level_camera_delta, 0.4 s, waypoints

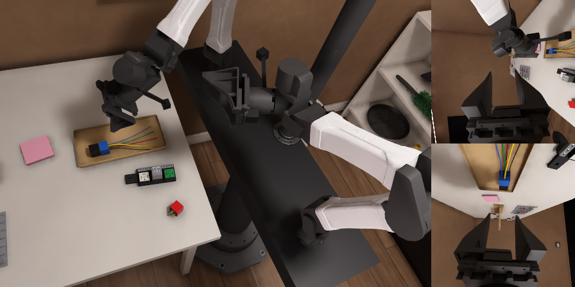R -181 752 529, -70 66 -28, 35 -3 -93, 52. L 54 544 513, -99 11 4, 12 98 18, 48. Camera 891, 11 84 54, 99 -13 0

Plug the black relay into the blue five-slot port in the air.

done
